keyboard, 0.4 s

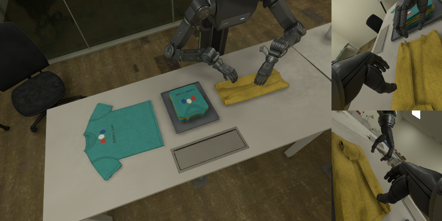R 303 890 783, 29 93 -22, 77 -36 -52, 41, tips 13 13 105, 18 66 105, 3 66 105, -10 66 102, -23 68 92. L 455 886 762, -4 100 -6, 62 7 78, 41, tips 13 -13 104, 18 -66 105, 3 -66 105, -10 -66 102, -23 -68 91. Base. Camera 997, -8 83 55, 100 10 0

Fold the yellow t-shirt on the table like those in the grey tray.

R> a19 f1 w9 i1 q9 j2 x1 L> a40 f6 s20 i1 e7 l1 x1
